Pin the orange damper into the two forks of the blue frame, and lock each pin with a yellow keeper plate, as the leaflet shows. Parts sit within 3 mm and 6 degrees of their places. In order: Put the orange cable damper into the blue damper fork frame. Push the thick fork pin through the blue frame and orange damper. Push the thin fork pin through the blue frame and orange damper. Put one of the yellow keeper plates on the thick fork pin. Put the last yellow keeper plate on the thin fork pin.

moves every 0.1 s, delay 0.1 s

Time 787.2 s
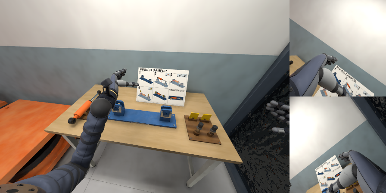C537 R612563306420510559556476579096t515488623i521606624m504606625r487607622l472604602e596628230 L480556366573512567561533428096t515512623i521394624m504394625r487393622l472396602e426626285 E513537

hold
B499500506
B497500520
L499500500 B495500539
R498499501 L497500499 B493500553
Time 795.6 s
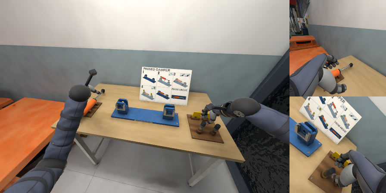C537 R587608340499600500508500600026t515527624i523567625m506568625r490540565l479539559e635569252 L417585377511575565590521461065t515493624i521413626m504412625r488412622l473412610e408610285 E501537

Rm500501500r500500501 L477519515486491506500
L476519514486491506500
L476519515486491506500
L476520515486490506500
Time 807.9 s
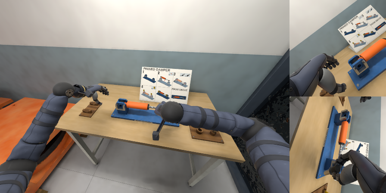C537 R526603340559572537432520571016t516532624i524564625m505562625r490543556l478542551e590575305 L429594369518595526470530410062t515491624i521414625m504415625r487414621l473412609e385600273 E501537

R454506501502481482500 L449497493500503498500
R455506501502481482500 L449497493501502498500
R456507502503481482500t501521493 L449496493501502499500
R457508502503481482500 L450497492500503499500
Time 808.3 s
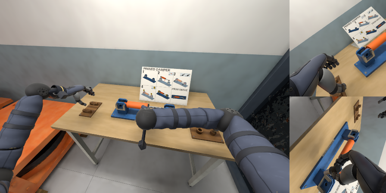C537 R506605341563554556423538551016t516532624i524564625m505562625r490543556l478542551e571572311 L407592366522594526467533411062t515491624i521414625m504415625r487414621l473412609e378596265 E501537

R457508502503481482500 L453497493500503499500
R458509502503481482500e458489504 L457498494500502499500
R459510502504481482500e459492501 L467498495500501499500
R460510502504481482500e463506497 L478498497500501499500
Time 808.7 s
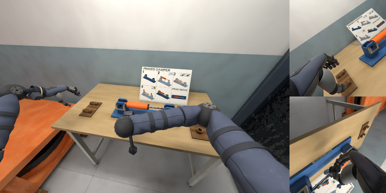C537 R488608343557534575425558531016t516532624i524564625m505562625r490543556l478542551e553568313 L387592363525593526465533413062t515491624i521414625m504415625r487414621l473412609e375592262 E501537

R460511502504482481500e466521493 L489499498
R461512503504482481500e469527490
R461511504504481481500t500520493e469529487 L500500500
R461511503504481481500e472526486
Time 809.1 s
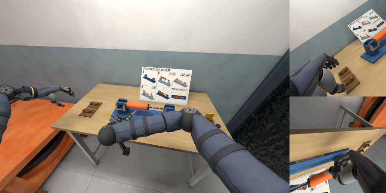C537 R469613345541514590438576517016t516532624i524564625m505562625r490543556l478542551e538578309 L383591362526593526464534413062t515491624i521414625m504415625r487414621l473412609e375591262 E501537

R463510503504483483500e474521486
R468509504504485485500e478517487
R479506509502489489500e488514490
R491503513501493494500e496512494
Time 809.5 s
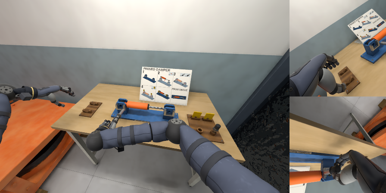C537 R454616347521501598456589508016t515532624i524564625m505562625r490543556l478542551e529586304 L383591362525593526464534413062t515491624i521414625m504415625r487414621l473412609e375591262 E501537

R498501510501497498500e501507497
hold
hold
hold
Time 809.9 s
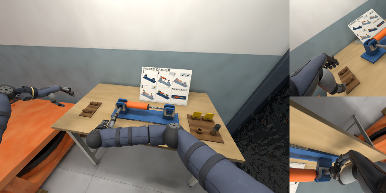C537 R452617351517500598458591507016t515532624i524564625m505562625r490543556l478542551e529588303 L383591362525593525464534413062t515491624i521414625m504415625r487414621l473412609e375591262 E501537

hold
hold
R502498504502498499500
R503497508503497499500e506503501
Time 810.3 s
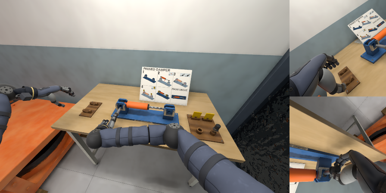C537 R452617351516499599459591508016t515532624i524564625m505562625r490543556l478542551e529588303 L383591362525593525464534413062t515491624i521414625m504415625r487414621l473412609e375591262 E501537

R503498510e506507499
R502499510501499500500e504507498
R502499511
R503500510
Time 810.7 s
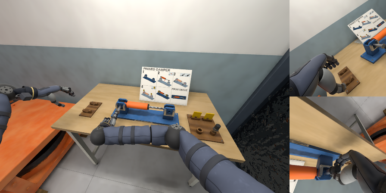C537 R453616356514497599459591508016t515532624i524564625m505562625r490543556l478542551e531590303 L383591362525593525464534413062t515491624i521414625m504415625r487414621l473412609e375591262 E501537

R503499510
R502499511
R502499513
R503500514
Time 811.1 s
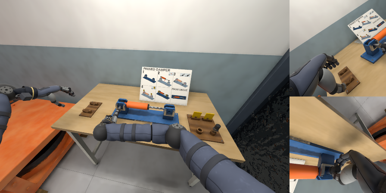C537 R454616361514497599459591509016t515532624i524564625m505562625r490543556l478542551e532589303 L383591362525593525464534413062t515491624i521414625m504415625r487414621l473412609e375591262 E501537

R503500514
R503499515
R503499514
R503499512
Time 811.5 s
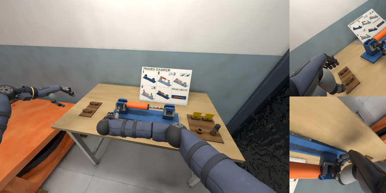C537 R455616367514497599459591509016t515532624i524564625m505562625r490543556l478542551e532588304 L383591362525593525464534413062t515491624i521414625m504415625r487414621l473412609e375591262 E501537

R502499507
hold
R501499502
hold
R500500500
hold
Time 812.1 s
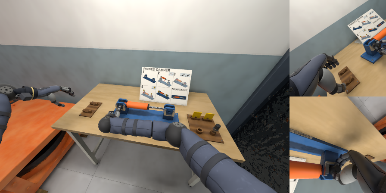C537 R455616369514497599459591508016t515532624i524564625m505562625r490543556l478542551e532588304 L383591363525593526464534413062t515491624i521414625m504415625r487414621l473412609e375591262 E501537

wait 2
Rt500517494i498489496m500491496
Rt500507498i499495499m500496499
Rt500499500i500501500m500501500
Rt500498500i500502500m500502500
Rt500497500i500503500m500503500
Rt500497500i500503500m500503500
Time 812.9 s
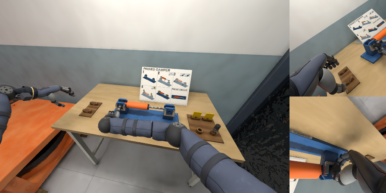C537 R455617369514497599459591509021t515530624i524567625m505565625r490543556l478542551e532588304 L383591362525593526464534413062t515491624i521414625m504415625r487414621l473412609e375591262 E501537

hold
hold
Rt500497500m500502500r500498504l500499504
R499500491t500497500m501502500l500499503
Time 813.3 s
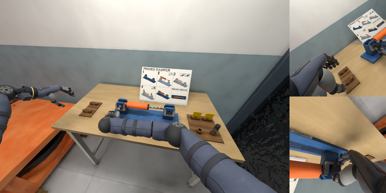C537 R455616369514497599459591509026t515527624i524569625m505567625r490543556l478541551e532588304 L383591362525593526464534413062t515491624i521414625m504415625r487414621l473412609e375591262 E501537

R498499481m501502500r500498507l501498506
R507495474498502505500l500500503
R520491473496506510500l500500503
R535487479494509515500r500500502l500500502e533505506
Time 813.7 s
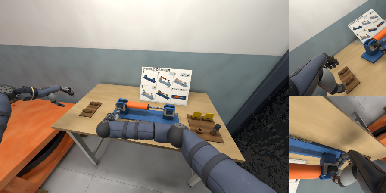C537 R459615359517501598453588508029t515525624i524569625m506569625r490541563l478540557e537590304 L383591363526593525464534413062t515491624i521414625m504415625r487414621l473412609e375591262 E501537

R545483486493511518500r500500502e543492512
R550481490492512520500r500500502e549484513
R551481490491513521500l501500501e549493505
R551481490491513521500r500499501
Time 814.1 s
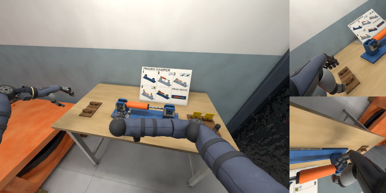C537 R479608353530519593431572507029t515525624i524569625m506569625r490541565l478540558e557587308 L383591362525593525464534413062t515491624i521414625m504415625r487414621l473412609e375591262 E501537

R552481491491513520500
R552483492492515520500l500499501
R552484492492516520500
R552486492492518519500
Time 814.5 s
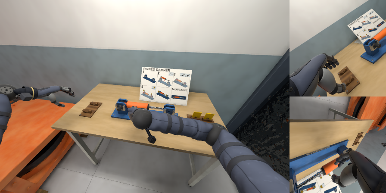C537 R501601349539541582415550515029t515525624i524569625m506569625r490540566l479539560e576592304 L383591362525593526464534413062t515491624i521414625m504415625r487414621l473412609e375591262 E501537

R552488493492519519500
R551491494493520518500
R550492495493521517500
R549493495493522517500
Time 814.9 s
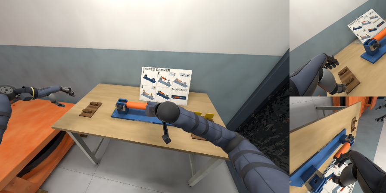C537 R523598346546561564411528536029t515525624i524569625m506569625r490540566l479539560e591595296 L383591362525593526464534413062t515491624i521414625m504415625r487414621l473412609e375591262 E501537

R549493495493522516500
R549494495493521516500
R549494496494521516500
R548495496495522516500
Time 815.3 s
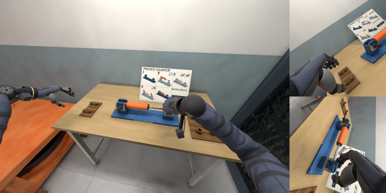C537 R544596343545578542422512561029t515525624i524569625m506569625r490540566l479539560e604597286 L383591362526593526464534413062t515491624i521414625m504415625r487414621l473412609e375591262 E501537

R547497496495523515500
R545499497496523514500
R544501497497523514500
R543502497498524513500
